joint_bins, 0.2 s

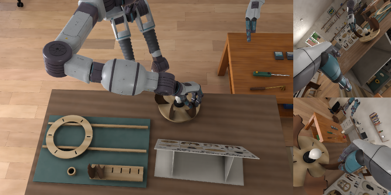R joints 135 43 -109 106 116 -37 -57, 727 -20 183, 35 10 -93, -18 98 4, 3, tips 21 46 153, 34 70 155, 9 70 155. L joints 112 113 -81 134 109 -33 -32, 501 435 235, 37 -7 -93, -70 63 -32, 83, tips 21 14 152, 22 -125 154, 8 -54 93. Torso joints 391. Base. Camera 1276 -447 1394, -48 17 -86, 40 91 -4

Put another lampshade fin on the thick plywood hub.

128 128 128 128 128 128 128 35 128 123 128 128 133 128 128 133 128 128 128 128 128 128 128 128 178 128 128 128 128 128 128 128 128 128 128 128 128 128
